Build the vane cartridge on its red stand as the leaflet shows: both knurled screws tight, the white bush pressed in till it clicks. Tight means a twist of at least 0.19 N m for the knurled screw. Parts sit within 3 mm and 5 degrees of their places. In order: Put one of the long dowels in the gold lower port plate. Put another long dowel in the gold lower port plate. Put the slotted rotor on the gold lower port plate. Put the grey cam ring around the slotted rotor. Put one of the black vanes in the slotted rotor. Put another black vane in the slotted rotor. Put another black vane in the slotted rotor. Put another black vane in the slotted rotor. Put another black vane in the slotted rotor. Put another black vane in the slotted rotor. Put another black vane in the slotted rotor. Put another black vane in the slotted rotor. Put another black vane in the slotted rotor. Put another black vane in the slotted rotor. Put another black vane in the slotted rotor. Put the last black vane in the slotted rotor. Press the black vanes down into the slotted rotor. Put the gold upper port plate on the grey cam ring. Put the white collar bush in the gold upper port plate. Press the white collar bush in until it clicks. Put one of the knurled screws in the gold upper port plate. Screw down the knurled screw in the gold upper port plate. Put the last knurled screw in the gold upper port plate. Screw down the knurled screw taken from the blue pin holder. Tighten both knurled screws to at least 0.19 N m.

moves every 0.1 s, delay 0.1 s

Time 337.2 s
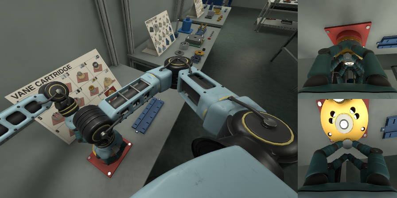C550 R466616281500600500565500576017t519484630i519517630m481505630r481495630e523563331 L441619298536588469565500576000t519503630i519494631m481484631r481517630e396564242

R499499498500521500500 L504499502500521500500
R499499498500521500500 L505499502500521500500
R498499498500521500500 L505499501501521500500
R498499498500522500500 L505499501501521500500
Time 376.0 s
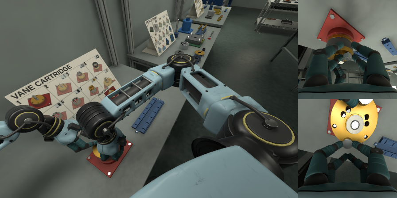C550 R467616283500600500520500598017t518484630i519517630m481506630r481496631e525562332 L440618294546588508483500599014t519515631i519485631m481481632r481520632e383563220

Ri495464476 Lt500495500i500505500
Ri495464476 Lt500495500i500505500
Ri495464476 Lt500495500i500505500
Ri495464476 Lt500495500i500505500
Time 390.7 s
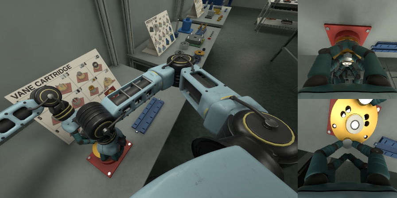C550 R467616283500600500521500598017t519484630i519517630m481506630r481496631e525562332 L440619297541588476549500587000t519504629i519495630m481484630r481518631e392564238

Ri493464476
Ri493464476
Ri493464476 L501499499500500500500
Ri493464476
Ri493464476
Ri493464476
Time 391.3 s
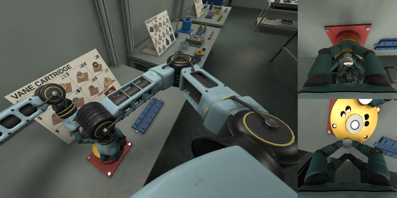C550 R467616283500600500521500598017t519484630i519517630m481506630r481496631e525562332 L440619298539588474557500582000t519504629i519495630m481484630r481518631e394564240

Ri493464476
Ri493464476
Ri493464476 L501499499500500500500
Ri493464476 L502499500500506500500
Ri493464476 L503499501500513500500
Ri493464476 L503499502500519500500
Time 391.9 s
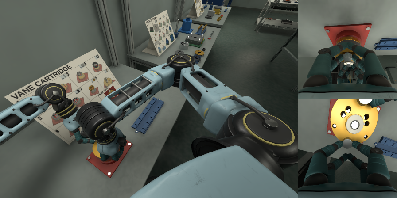C550 R467616283500600500521500598017t519484630i519517630m481506630r481496631e526562332 L440619298538588472559500581000t519504629i519495630m481484630r481518631e394564240

Ri493464476 L504499502500521500500
Ri493464476 L504499502500521500500
Ri493464476 L504499501500521500500
Ri493464476 L504499501500515500500
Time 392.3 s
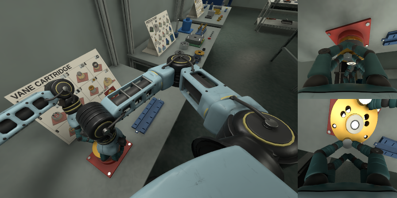C550 R467616283500600500521500598017t519484630i519517630m481506630r481496631e525562332 L441619299530588464577500564000t519504629i519495630m481484630r481518631e398563245

Ri493464476
Ri494464476
Ri494464476
Ri494464476
Ri494464476 L501499498501500500500
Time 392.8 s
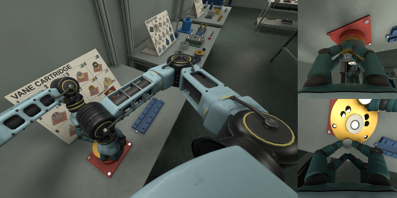C550 R467616283500600500521500598017t519484630i519517630m481506630r481496631e525562332 L442619299526588461583500556000t519504629i519495630m481484630r481518631e401563248

Ri494464476
Ri494464477
Ri494464477
Ri494464477
Ri494464477
Rt500523489i494464477
Ri494464477 L501499499500500500500
Ri494464477 L502499499500505500500
Ri494464477 L503499500500511500500
